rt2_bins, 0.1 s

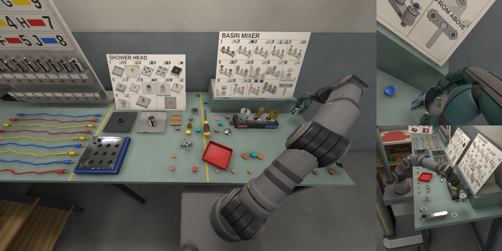R 488 -402 904, 0 0 -100, 94 -35 0, 40, tips 13 12 104, 20 65 105, 6 65 105. Base. Head 0 50. Camera 17 158 1331, 64 0 -77, 0 -100 0

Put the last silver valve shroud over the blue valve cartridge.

0 126 142 138 128 128 138 176 128 128 128 128 128 128 128 128 128 128 128 128 128 128
